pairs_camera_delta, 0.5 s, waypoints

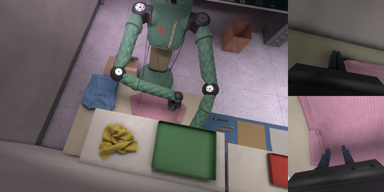R 254 119 1408, -7 54 84, -98 -19 3, 37. L 270 599 1289, -16 91 39, -98 -19 3, 2. Camera 1434, 4 -38 -93

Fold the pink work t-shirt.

R: position x=+97 y=-6 z=+36 rotation rx=+7.3 ry=+1.5 rz=-0.2 | L: position x=+0 y=+0 z=-1 rotation rx=-0.1 ry=+0.0 rz=+0.0 grip=-2
